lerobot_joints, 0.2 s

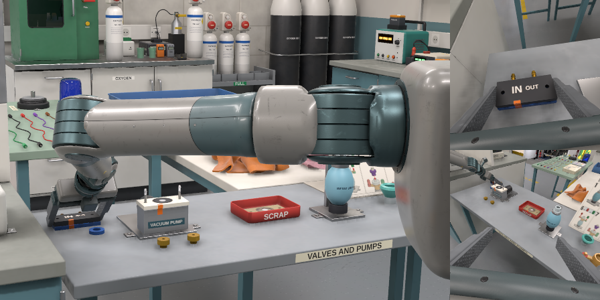R joints 46 28 -19 137 -111 91 15, 535 -60 275, 44 74 -51, 85 -53 -3, 128. L joints 78 74 -102 74 -130 27 58, 699 763 19, 67 32 -67, 44 -90 0, 109. Torso joints 654. Base. Camera -1016 413 568, 98 0 -22, 0 -100 2
{"right_j1.pos": 46.3, "right_j2.pos": 27.7, "right_j3.pos": -18.9, "right_j4.pos": 137.1, "right_j5.pos": -110.7, "right_j6.pos": 90.7, "right_j7.pos": 15.4, "right_grip.pos": 100, "left_j1.pos": 77.8, "left_j2.pos": 73.7, "left_j3.pos": -102.5, "left_j4.pos": 73.5, "left_j5.pos": -130.0, "left_j6.pos": 27.4, "left_j7.pos": 57.8, "left_grip.pos": 85, "t1.pos": 653.6, "forward.pos": 0.0, "left.pos": 0.0, "turn_left.pos": 0.0}

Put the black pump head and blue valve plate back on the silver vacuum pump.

{"right_j1.pos": 46.3, "right_j2.pos": 27.7, "right_j3.pos": -18.9, "right_j4.pos": 137.1, "right_j5.pos": -110.7, "right_j6.pos": 90.7, "right_j7.pos": 15.4, "right_grip.pos": 100, "left_j1.pos": 77.8, "left_j2.pos": 73.7, "left_j3.pos": -102.5, "left_j4.pos": 73.3, "left_j5.pos": -129.8, "left_j6.pos": 27.3, "left_j7.pos": 57.6, "left_grip.pos": 78, "t1.pos": 653.5, "forward.pos": 0.1, "left.pos": 0.1, "turn_left.pos": 0.0}
